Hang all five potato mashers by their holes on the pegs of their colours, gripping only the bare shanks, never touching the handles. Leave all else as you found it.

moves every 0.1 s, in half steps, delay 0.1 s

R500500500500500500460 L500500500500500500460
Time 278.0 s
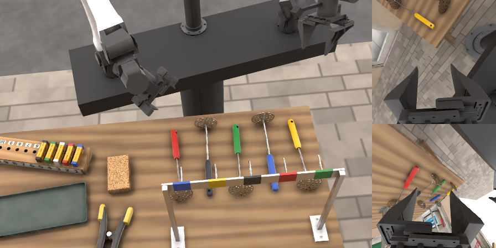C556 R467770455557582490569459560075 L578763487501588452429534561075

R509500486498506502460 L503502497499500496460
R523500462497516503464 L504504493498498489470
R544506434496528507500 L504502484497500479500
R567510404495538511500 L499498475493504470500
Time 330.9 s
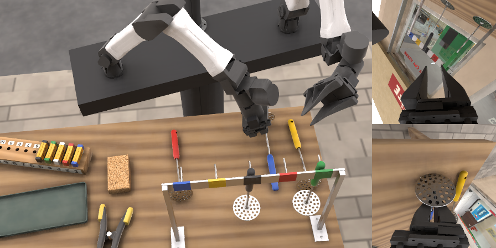C556 R542799445541586468590457498004 L557742417445492417561564454032

hold
R504478493498500498500
R504440484495498493500
R496424483494494490500
R489408485491490486500
R491382477481484475500
R494362464471480465500
R486358454463476457500
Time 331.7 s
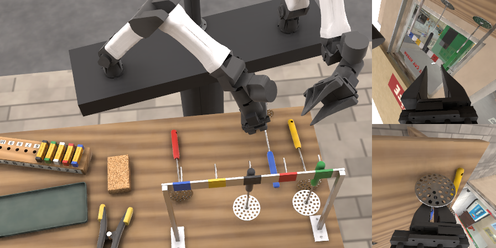C556 R540792444543584467589455502004 L557742417445492417561564454032

R482360445456472451500
R472364442452468448500
R464364443448466447500
R459364444444464446500
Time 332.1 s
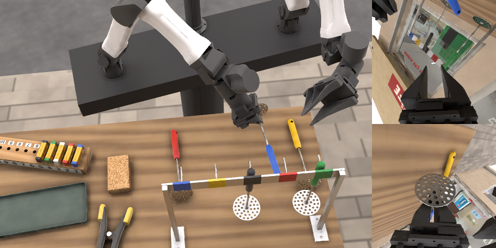C556 R535779439558572461581443515004 L557742417445492417561564454032

R459362446443462446500 L498488508
R458366449441460446500 L486490497495502503500
R457370453441460446500 L470490487495506505500
R459378456441462446500 L440488482494512509500
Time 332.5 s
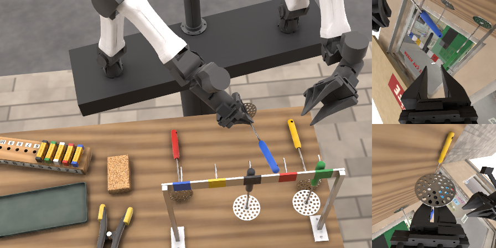C556 R527768431574553458567434535004 L556742417445492417561564453032

R458386460440462447500 L414488481493518511500
R459406464442462450500 L382488479495526515500
R460424466445462453500 L360488483494530517500
R458430468445464455500 L352484485494532517500
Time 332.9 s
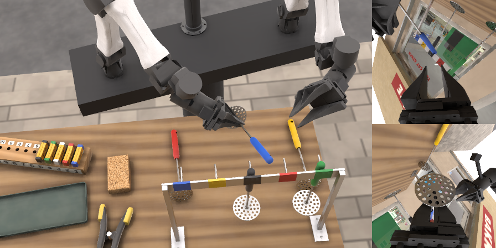C556 R519760425586531459550432553004 L546742416439489422555566448032

R453432471445464455500 L349484486494532517500
R453444473450466458500 L358484486494530517500
R450466476459470462500 L370486487495526515500
R453486481 L394490488495522513500
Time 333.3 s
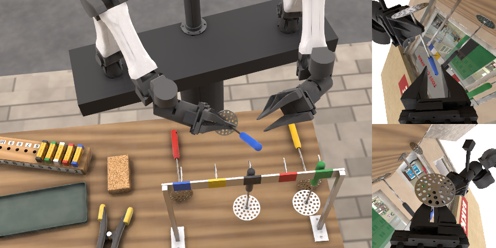C556 R512753419593509465533436570004 L525741415428484432542568440032

R462498485482484481500 L420494490496516509500
R475500494 L451494491
L474494490497504505500
hold
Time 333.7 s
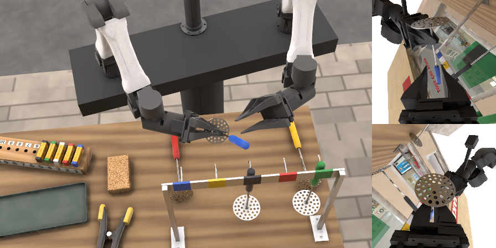C556 R507753415595500470524440576004 L513741415423481439534569436032

hold
L488494489496504507500
L476494486496508509500
L463498475497510514500
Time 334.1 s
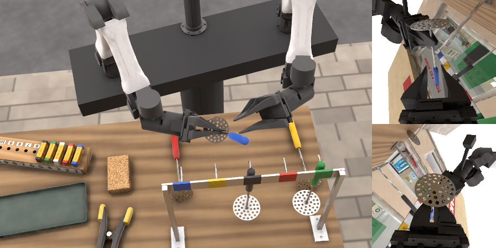C556 R507752416596498472522441578004 L513740414423480440533569435032

L450504466498512516500
L441512462503510513500
L441520462506506510500
L450518468505502505500
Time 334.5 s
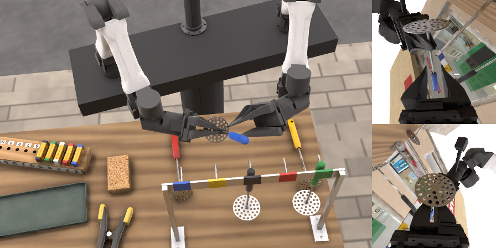C556 R507752416596498472521441578004 L507741410421476443527570434032

L463514475502500500500
hold
L486512482
hold
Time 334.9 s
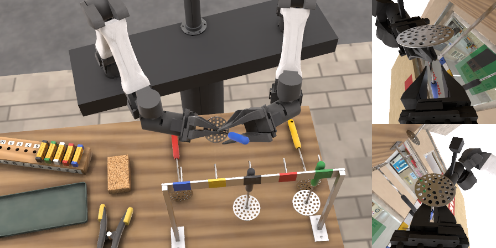C556 R507752416596498472521441578004 L502741409421475445524570433032

hold
L494518488502498498500
L494518488502498498468
hold
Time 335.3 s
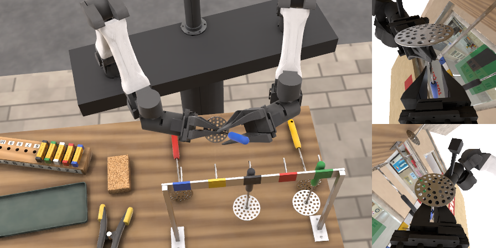C556 R507752416596498472521441578004 L502741408421475444525570433032

hold
hold
hold
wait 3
R497506505500498498516 L499510487502496500500
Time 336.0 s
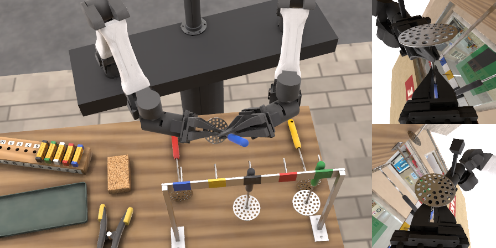C556 R507753415596498471522441577004 L502741408420475445525570432004

R497512505502498498520 L499504487500496500500
L499502487
R494514507
R486508509505496503500
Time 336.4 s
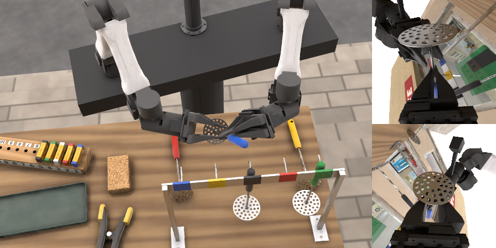C556 R507752416596497471521442578024 L502742408420475445525570433004

R475502513
R456498513507496506500
R434496510510498509500 L499500487496496501500
R412494509514502511500 L494502480491490496500
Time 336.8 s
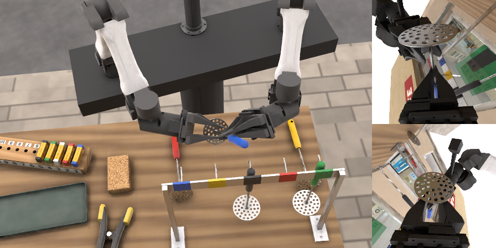C556 R505753416596498472521440577024 L502742408421475445525570433004

R394494505519508515508 L489506469484484490500
R382506504528514521500 L477514458477474483500
R375522507535518526500 L464524449471466475500
R373540508540524532500 L450534441466460470500
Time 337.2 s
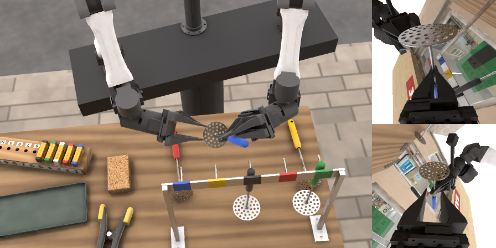C556 R492750414594504467528438573032 L501742406422475442530566431004

R370560512541530536500 L442542440463456465500
R372576520540530540500 L440546437463454463500
R376586523535532543500 L442548438461452463500
R383588521528530541500 L447546437461450463500
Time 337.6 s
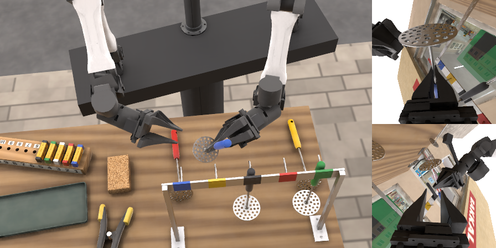C556 R476753412588520457545434560032 L492746401428476435547551428004

R392582516520528539500 L449542437461450463500
R411566511511522533500 L448540439461452463500
R433548505507518524500 L447540443463454463500
R456530504502512517500 L448538447467462466500
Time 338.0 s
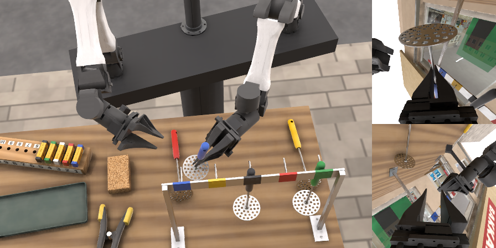C556 R462761413578536449561437548032 L484752396436475427565533431004

L453536453474470471500
L469530454480482479500
L486522454487490485500
L497512458492496492500
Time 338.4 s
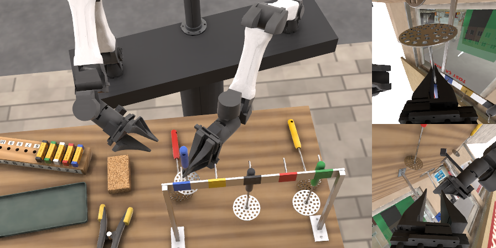C556 R459763413575539447565439546032 L477757391441474424575517436004

L502504466495498497500
R490506508
hold
hold
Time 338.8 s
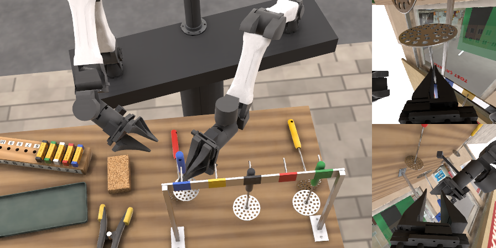C556 R459763413575539447565440546032 L476757387441474424576515437004

hold
L500506490498502500500
L499506485
L501506480498504500500
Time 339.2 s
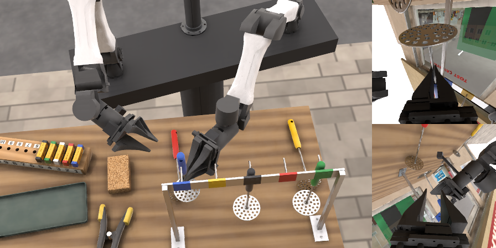C556 R459764413575540447565440546032 L476757387441474423576515437004

L501508476
L504508472
L505508470
L505510468500502498500
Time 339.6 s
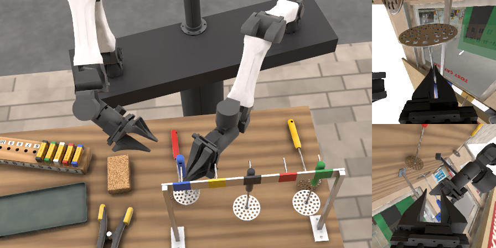C556 R459764413575540447565440546032 L476757385441473424575514436004

L503510468502502498500
L502510466
L502510466502502500500
L503510468
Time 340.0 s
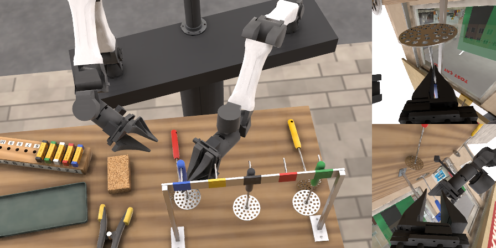C556 R459764413575540447565440546032 L477757381440473424575514436004

L505508470500502502500
hold
hold
hold
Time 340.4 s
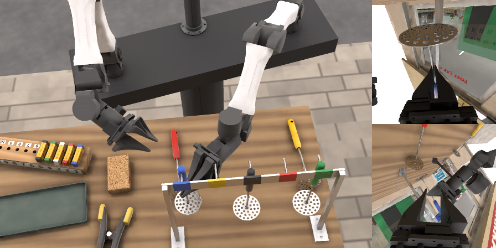C556 R459764413575540447565440546032 L477757378440473425575513435004

hold
L501508488498500500500
L502512480495498497500
L503512470493498496500
L504514464491498496500
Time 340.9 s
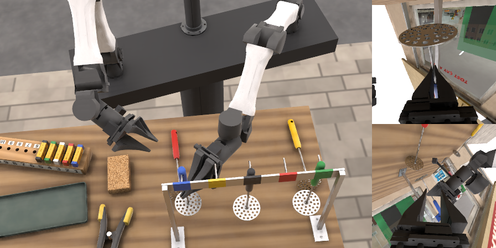C556 R459764413575540447565440546032 L477758378440473425575513435004

L506514464
L508514467493498496500
L508518475497498495500
L506522481499498496520
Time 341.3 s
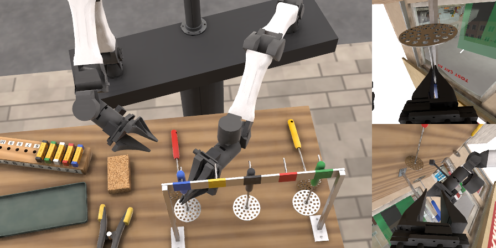C556 R459764413575540447565440546032 L477758374440471425576511435004

L503524486
L502524490
L502530492503500495500
hold
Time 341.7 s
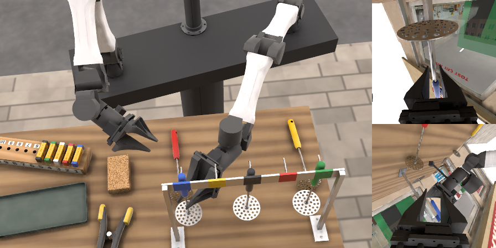C556 R459764413575540447565440546032 L477757373441469425576510436024

hold
hold
hold
hold
